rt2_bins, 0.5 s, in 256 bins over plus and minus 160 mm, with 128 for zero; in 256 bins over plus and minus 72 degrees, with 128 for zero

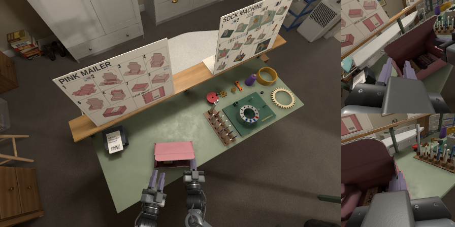R 309 -112 113, 98 -1 -20, -2 -100 -6, 2. L 226 55 176, 96 -18 -22, -28 -76 -58, 31. Base. Head 0 68. Camera 217 0 944, 37 0 -93, 0 -100 0

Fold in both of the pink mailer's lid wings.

0 128 128 128 128 128 128 255 121 124 153 174 135 99 171 128 128 128 128 128
